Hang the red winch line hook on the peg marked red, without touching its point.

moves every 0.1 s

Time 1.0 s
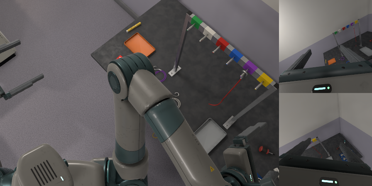C569 R585683274571553546526542413128e492652313 L405697352573524564556531423128e293735326

R501500498 L501499498
R501502500
R501505504499499500491
R502512511498498499500
R503520519497497498490
R504530529495495497500
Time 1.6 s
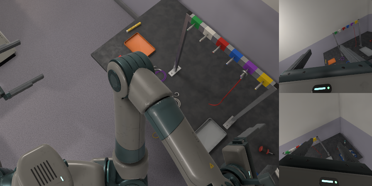C569 R585686277571553547528540413109e492653316 L405697352573524564556531423128e293735326

R505539538494493496489
R505546545492492495500
R506550549492492495490
R506552550491492495500
R506552550492492495489
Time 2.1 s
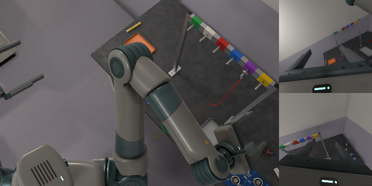C569 R587701292570553548537531412088e491664330 L405697352573524564556531423128e293735326

R506552550492491495500
R506552550492491495489
R507552550491491495500
R507553550491491495490
R507552551491491495500
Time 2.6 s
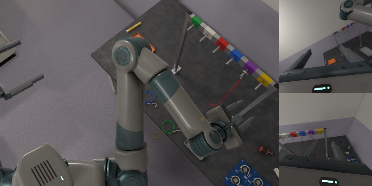C569 R589721312568554550549517414056e491682346 L405697352573524564556531423128e293735326

R507552551492491495489e491561536
R508552551492491495500e488562533
R508552551492491495494
R509551550492491495500 L500499498
R510550550492492495500
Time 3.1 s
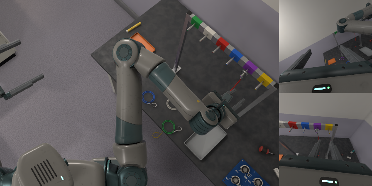C569 R592743335566555551560502420039e488706358 L405697352573524564556531423128e293735326

R511546547493492496500e486560518
R511540542493493496500e488551512
R511529532495495497500
R509520522
R507511513499498499500
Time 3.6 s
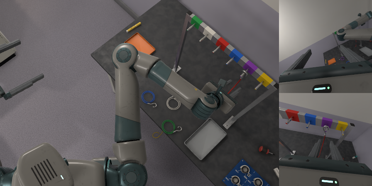C569 R596758351564556552567492426039e484724363 L405697352573524563556531423128e293735326

hold
hold
hold
hold
hold
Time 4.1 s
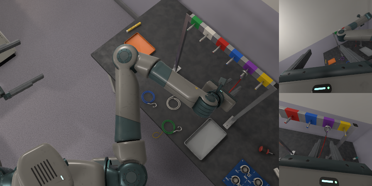C569 R597760353564556552567492427039e484726364 L405697352573524563556531423128e293735326

hold
R501498498
R501498497
hold
hold
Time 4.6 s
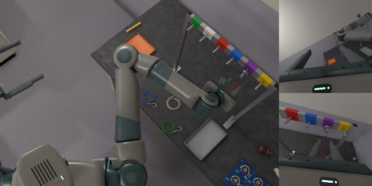C569 R597759352564556553567492427039e485726364 L405697352574524563556531423128e293735326

hold
R501500499
R503501501
R506502504
R513504510
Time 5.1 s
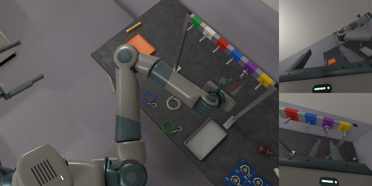C569 R597760353564556553567492427039e485726364 L405697352574524563556531423128e293735326

R519506516
R524506520
R525505521
R521503518
R516501513e506503500
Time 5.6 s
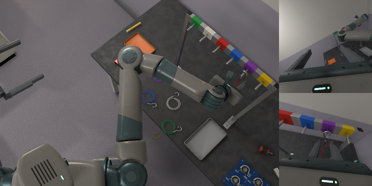C569 R605762360564557552567492427039e489730364 L405697352574524563556531423128e293735326

hold
hold
hold
R500499499501500500461
hold
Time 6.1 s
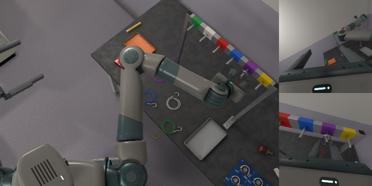C569 R608762362564556553567492427034e490729364 L405697352573524563556531423128e293735326

hold
hold
hold
hold
hold
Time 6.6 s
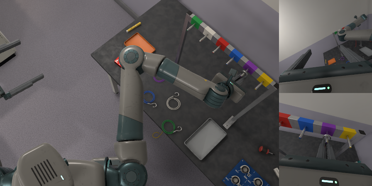C569 R608762362564556553567493427007e490729364 L405697352574524563556531423128e293735326

R500497498
R498496498
R494495494
R489496490
R483497485
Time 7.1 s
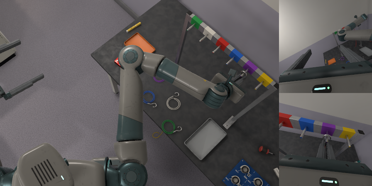C569 R607761362564556553567493427007e489729364 L405697352573524563556531423128e293735326

R478498484
R471499490e471499500
R464499501
R458499514
R454499525
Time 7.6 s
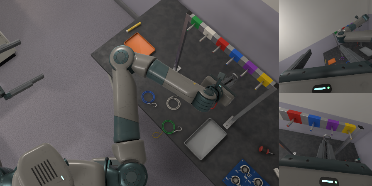C569 R595761359564556553567493427007e479728364 L405697352573524564556531423128e293735326

R454500534e431511490
R456499539e432511487
R461499540e439508485
R467499540
R476500536
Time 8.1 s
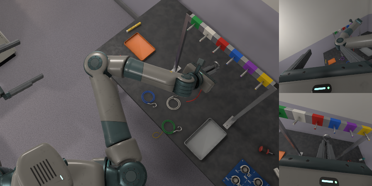C569 R578760374564556553567493426007e455732359 L404697352574524563556531423128e293735326

R484500532500500500500e477528494
R492500524e489530498
R499500517e497525501
Re500512500
hold
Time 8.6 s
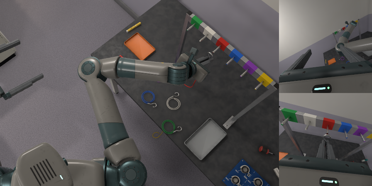C569 R574760384564556552567492426007e449739357 L404697352574524563556531423128e293735326

hold
hold
hold
hold
hold
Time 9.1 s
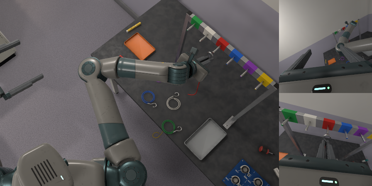C569 R574760384564556553567492426007e450740358 L404697352573524563556531423128e293735326

hold
hold
R502500498
hold
hold
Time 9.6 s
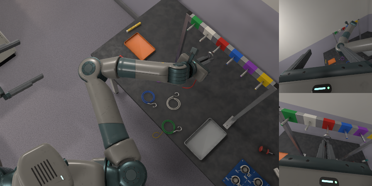C569 R575761384564556553567492426007e450740358 L404697352574524563556531423128e293735326

hold
R501500499
hold
hold
hold
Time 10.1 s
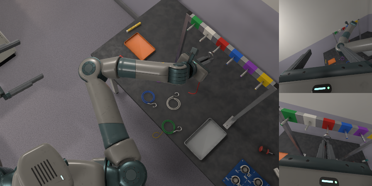C569 R575761384564556553567492426007e450740358 L404697352574524563556531423128e293735326

hold
hold
hold
hold
hold
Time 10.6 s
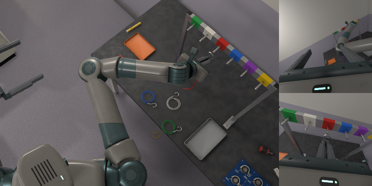C569 R575761384564556553567492426007e450740358 L404697352574524563556531423128e293735326

hold
hold
hold
hold
hold
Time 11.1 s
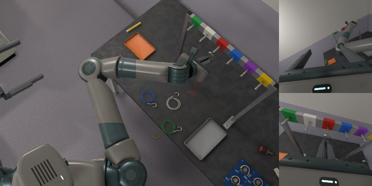C569 R575761384564556553567492426007e450740358 L404697352574524563556531423128e293735326

hold
hold
hold
hold
hold
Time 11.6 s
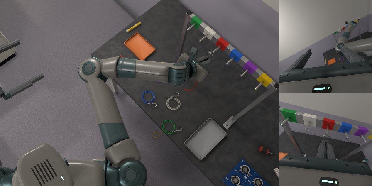C569 R575761384564556553567492426007e450740358 L404697352574524563556531423128e293735326

hold
hold
hold
hold
hold
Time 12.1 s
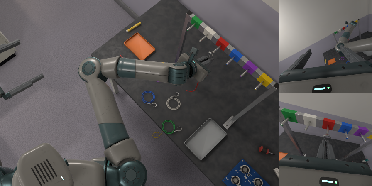C569 R575761384564556553567492426007e450740358 L404697352574524563556531423128e293735326

hold
hold
hold
hold
hold
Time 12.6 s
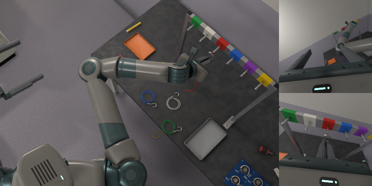C569 R575761384564556553567492426007e450740358 L404697352574524563556531423128e293735326

hold
hold
hold
hold
hold
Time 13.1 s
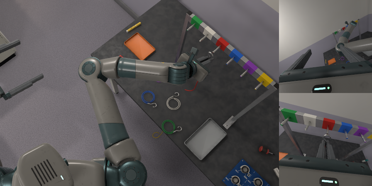C569 R575761384564556553567492426007e450740358 L404697352574524563556531423128e293735326

hold
R503499500
R505499502
R508499505
R511499508
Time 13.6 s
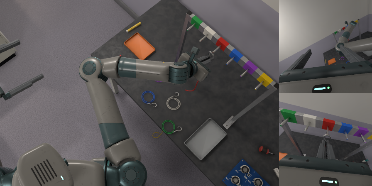C569 R575761385564556553567492426007e451740358 L404697352574524563556531423128e293735326

R514499510
R516499511
R516500512
R515501511
R511502508
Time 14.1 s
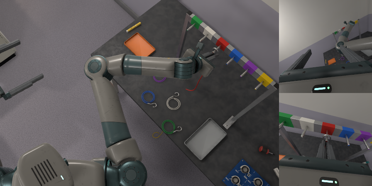C569 R581761389564556552567492426007e456740360 L404697352574524563556531423128e293735326

R507503505
hold
hold
hold
R501500498
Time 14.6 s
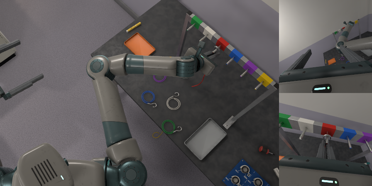C569 R582762391564556553567492426007e457741360 L404697352574524563556531423128e293735326

hold
hold
hold
hold
hold
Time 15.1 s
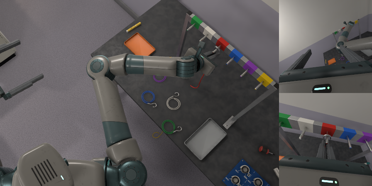C569 R582762391564556553567492426007e457741360 L405697352574524563556531423128e293735326

hold
hold
hold
hold
hold
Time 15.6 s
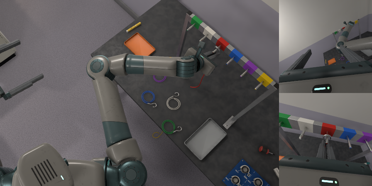C569 R582762391564556553567492426007e457741360 L404697352574524563556531423128e293735326

hold
hold
hold
hold
hold
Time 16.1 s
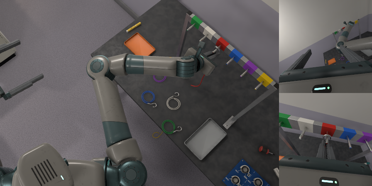C569 R582762391564556553567492426007e457741360 L404697352574524563556531423128e293735326

hold
hold
hold
hold
hold
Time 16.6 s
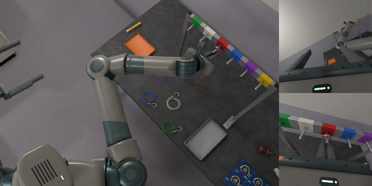C569 R582762391564556553567492426007e457741360 L404697352574524563556531423128e293735326

hold
hold
hold
hold
hold
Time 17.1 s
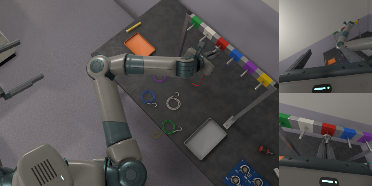C569 R582762391564556553567492426007e457741360 L404697352574524563556531423128e293735326

hold
hold
hold
hold
hold
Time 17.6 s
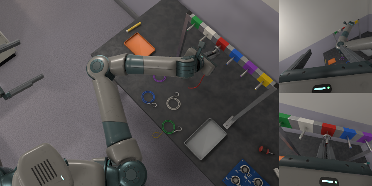C569 R582762391564556553567492426007e457741360 L404697352574524563556531423128e293735326

hold
hold
hold
hold
hold
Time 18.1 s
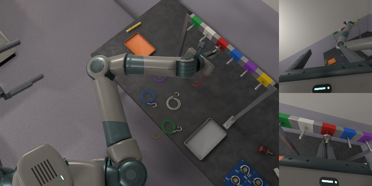C569 R582762391564556553567492426007e457741360 L404697352574524563556531423128e293735326

hold
hold
hold
hold
hold
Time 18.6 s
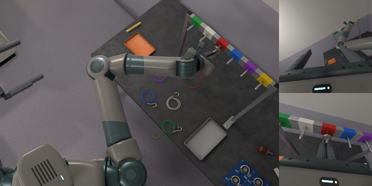C569 R582762391564556553567492426007e457741360 L404697352574524563556531423128e293735326

R501499499500500500531
hold
hold
hold
R501500498
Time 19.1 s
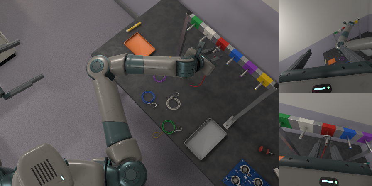C569 R582762391564556553567492426038e457741360 L404697352574524563556531423128e293735326

R498500496
R493500492
R483499485e482497494
R474497477500500500511e473498491
R464494469e473524490
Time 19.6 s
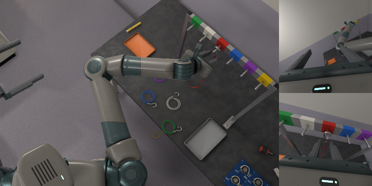C569 R578761388564556553567492426046e453741359 L405697352574524563556531423128e293735326

R458492463500500500513e481555490
R457490463e488569491
R459490467500500501511e494562491
R467491474e497545493
R477493481e498528495
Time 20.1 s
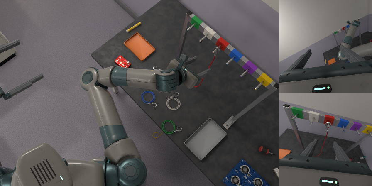C569 R563758374564556552567492426070e448760355 L404697352574524563556531423128e293735326

R487495488e499515497
R494497493e499509499
Re499503499
hold
hold
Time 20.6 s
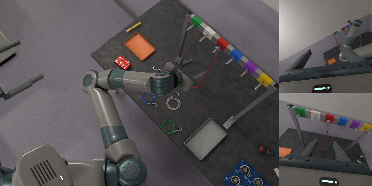C569 R559757372564556553567493426070e448763355 L404697352574524563556531423128e293735326

hold
hold
hold
hold
hold
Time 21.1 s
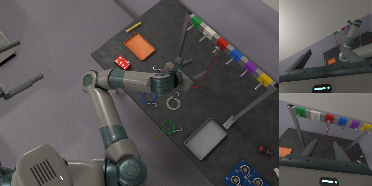C569 R559757372564556553567493426070e448763355 L404697352574524563556531423128e293735326

hold
hold
hold
hold
hold
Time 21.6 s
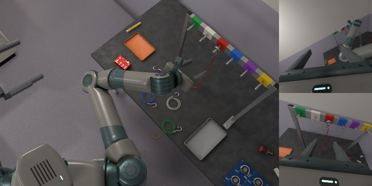C569 R559757372564556553567493426070e448763355 L404697352574524563556531423128e293735326

hold
hold
hold
hold
hold
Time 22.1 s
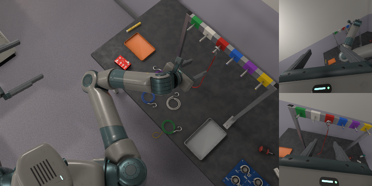C569 R559757372564556553567493426070e448763355 L404697352574524563556531423128e293735326

done
